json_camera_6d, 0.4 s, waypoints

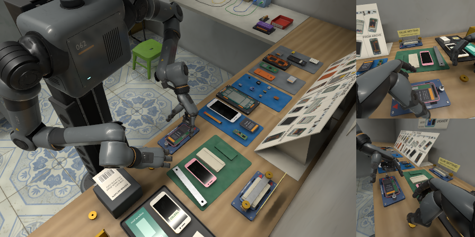R -82 137 869, 0 23 97, 100 3 -1, 43, tips 17 17 123, 26 77 124, 6 77 124, -15 77 121. L 10 32 974, -36 83 42, -83 -49 27, 71, tips 17 13 122, 29 -105 123, 6 -44 75, -13 -40 66. Base. Camera 819, 2 -66 -75
{"right": {"position": [-0.082, 0.137, 0.869], "rotation": [0.034, -0.973, 0.228, 0.999, 0.034, -0.006], "gripper": 0.043, "thumb": [0.017, 0.017, 0.123], "index": [0.026, 0.077, 0.124], "middle": [0.006, 0.077, 0.124], "ring": [-0.015, 0.077, 0.121]}, "left": {"position": [0.010, 0.032, 0.974], "rotation": [-0.429, 0.252, -0.867, -0.829, -0.490, 0.268], "gripper": 0.071, "thumb": [0.017, 0.013, 0.122], "index": [0.029, -0.105, 0.123], "middle": [0.006, -0.044, 0.075], "ring": [-0.013, -0.040, 0.066]}, "base": [0.000, 0.000, 0.000]}

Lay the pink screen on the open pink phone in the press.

{"right": {"position": [-0.082, 0.137, 0.869], "rotation": [0.034, -0.973, 0.228, 0.999, 0.034, -0.006], "gripper": 0.044, "thumb": [0.017, 0.017, 0.123], "index": [0.026, 0.077, 0.124], "middle": [0.006, 0.078, 0.124], "ring": [-0.016, 0.077, 0.121]}, "left": {"position": [0.017, 0.043, 0.965], "rotation": [-0.543, 0.214, -0.812, -0.757, -0.542, 0.364], "gripper": 0.050, "thumb": [0.017, -0.003, 0.122], "index": [0.028, -0.091, 0.124], "middle": [0.006, -0.044, 0.075], "ring": [-0.013, -0.040, 0.067]}, "base": [0.000, 0.000, 0.000]}
